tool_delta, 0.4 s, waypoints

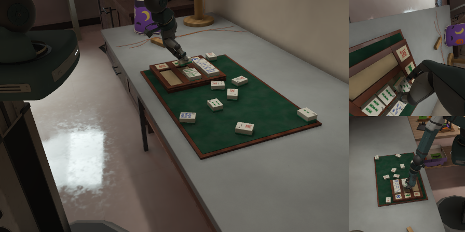R 7 470 1137, 58 77 -25, -25 46 85, 18, tips 15 24 124, 15 69 125, 7 45 66. Base. Camera 1412, -3 53 85, 100 6 0

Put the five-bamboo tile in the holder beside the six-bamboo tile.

R508508515500500497484t500504499i500495499m500499499 B500500500
